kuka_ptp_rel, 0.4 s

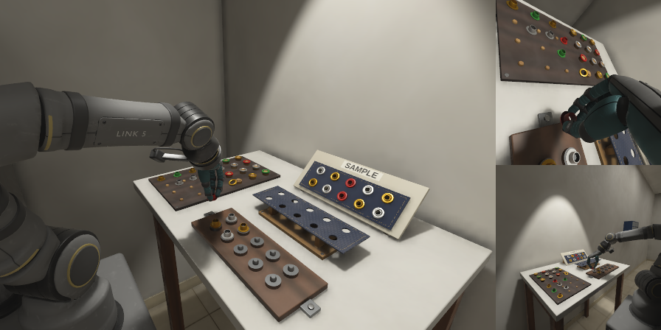R joints -44 -34 -40 131 1 45 -37, 364 41 61, 1 1 -100, 77 64 1, 8, tips 13 29 104, 18 52 106, 3 48 104. Torso joints 380. Base. Camera 106 -458 359, 54 75 -38, 81 -58 0

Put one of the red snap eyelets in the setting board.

PTP_REL {A1 0.67, A2 -5.00, A3 -13.70, A4 -4.68, A5 -4.12, A6 7.77, A7 -11.96}
GRIP(0.0)
